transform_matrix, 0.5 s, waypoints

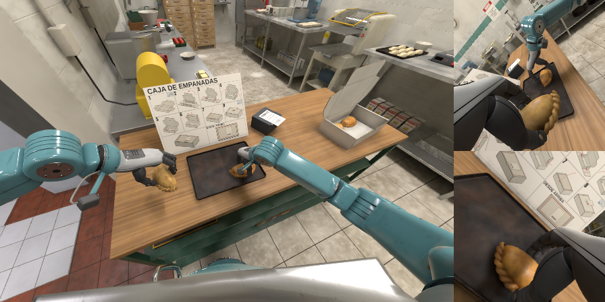R 472 -111 28, -7 -2 -100, 97 25 -7, 73, tips 15 3 124, 21 90 126, 4 91 125. L 367 161 172, 6 -9 -99, -57 82 -10, 44, tips 15 -18 124, 21 -77 125, 4 -77 125. Base. Camera 121 -7 557, 65 -6 -76, -9 -100 0
right matrix: -0.254 0.965 -0.066 0.472 0.967 0.253 -0.019 -0.111 -0.001 -0.068 -0.998 0.028; gripper: 0.073; thumb: 0.015 0.003 0.124; index: 0.021 0.090 0.126; middle: 0.004 0.091 0.125
left matrix: -0.822 -0.566 0.059 0.367 -0.569 0.818 -0.085 0.161 0.000 -0.104 -0.995 0.172; gripper: 0.044; thumb: 0.015 -0.018 0.124; index: 0.021 -0.077 0.125; middle: 0.004 -0.077 0.125
base: 0.000 0.000 0.000

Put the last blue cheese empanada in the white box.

right matrix: -0.253 0.965 -0.065 0.471 0.967 0.253 -0.018 -0.111 -0.001 -0.067 -0.998 0.019; gripper: 0.070; thumb: 0.015 0.006 0.124; index: 0.021 0.088 0.126; middle: 0.004 0.088 0.126
left matrix: -0.822 -0.566 0.059 0.367 -0.569 0.818 -0.085 0.161 0.000 -0.103 -0.995 0.172; gripper: 0.029; thumb: 0.015 -0.025 0.123; index: 0.021 -0.074 0.125; middle: 0.004 -0.074 0.124
